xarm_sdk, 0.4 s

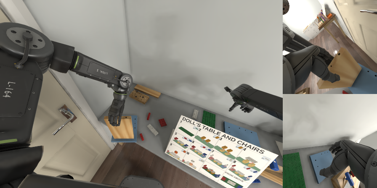R 565 -532 1004, -1 -5 -100, 26 -96 5, 64, tips 13 1 104, 17 78 105, 3 77 105, -11 78 102, -23 79 90. L 390 170 1062, 0 0 -100, 97 -23 0, 62, tips 13 -3 104, 17 -77 106, 4 -77 105, -10 -78 103, -23 -78 91. Base. Camera 134 8 1533, 68 8 -73, 12 -99 0
right.set_servo_cartesian([564.5, -532.3, 1004.0, 177.1, 1.3, 15.0])
right.set_gripper_position(673)
right.move_thumb(12.6, 1.1, 104.1)
right.move_index(17.3, 77.7, 104.8)
right.move_middle(3.3, 77.3, 104.9)
right.move_ring(-10.9, 77.6, 102.3)
right.move_little(-22.9, 78.7, 90.3)
left.set_servo_cartesian([389.8, 169.8, 1062.4, -179.8, -0.2, 76.9])
left.set_gripper_position(650)
left.move_thumb(12.8, -2.5, 104.5)
left.move_index(17.5, -76.8, 105.5)
left.move_middle(3.5, -76.6, 105.0)
left.move_ring(-10.0, -77.5, 102.6)
left.move_little(-23.5, -78.0, 90.7)
base.move(0.0, 0.0, 0.0)

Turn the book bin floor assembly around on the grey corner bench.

right.set_servo_cartesian([564.8, -532.3, 1003.9, 177.1, 1.3, 15.0])
right.set_gripper_position(671)
right.move_thumb(12.4, 1.2, 104.1)
right.move_index(17.4, 77.7, 104.8)
right.move_middle(2.6, 77.7, 105.5)
right.move_ring(-10.9, 77.8, 102.3)
right.move_little(-22.8, 79.3, 89.9)
left.set_servo_cartesian([388.8, 167.4, 1017.6, -180.0, 0.2, 77.0])
left.set_gripper_position(652)
left.move_thumb(12.9, -2.2, 104.4)
left.move_index(17.5, -77.0, 105.5)
left.move_middle(3.5, -76.4, 105.0)
left.move_ring(-10.1, -77.4, 102.6)
left.move_little(-23.4, -77.7, 91.2)
base.move(-0.1, 0.0, 0.0)
